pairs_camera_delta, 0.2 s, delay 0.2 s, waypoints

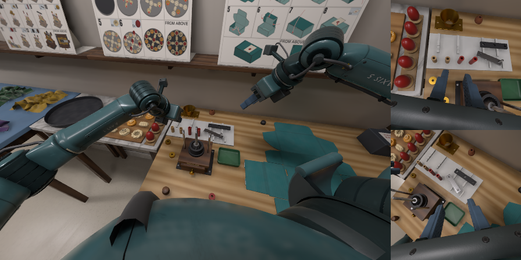R 185 -94 446, -30 32 90, 80 -42 42, 44. L -82 -47 534, 22 19 96, 93 27 -27, 28. Base. Head -20 46. Camera 530, 0 -70 -72

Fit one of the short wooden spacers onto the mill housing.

R: position x=+0 y=+0 z=+0 | L: position x=-43 y=+7 z=+79 rotation rx=-3.3 ry=+1.9 rz=+4.1 | base forward=+0 left=+0 turn_left=+0.0 | head pan=+0.1 tilt=+0.0
